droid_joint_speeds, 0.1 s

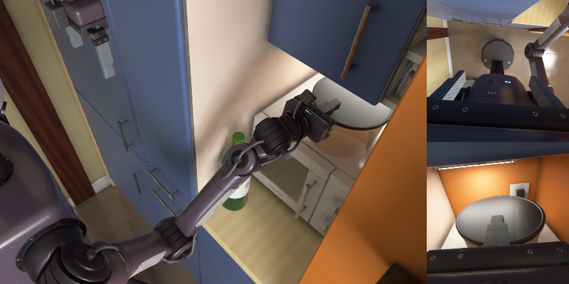R joints 42 -7 8 99 8 -57 -17, 739 -267 440, 99 -7 -14, -7 -100 0, 0. L joints 169 16 -124 79 46 115 -82, 307 24 634, 0 0 -100, 0 -100 0, 110. Torso joints 832. Camera 117 -536 1040, 42 48 -77, 75 -66 0

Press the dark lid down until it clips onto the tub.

[0.55, 0.09, 0.16, -0.81, -0.17, -0.07, 0.02, 1.00, 0.02, 0.01, 0.01, 0.02, -0.01, 0.00, 0.01, 0.00, 0.000]
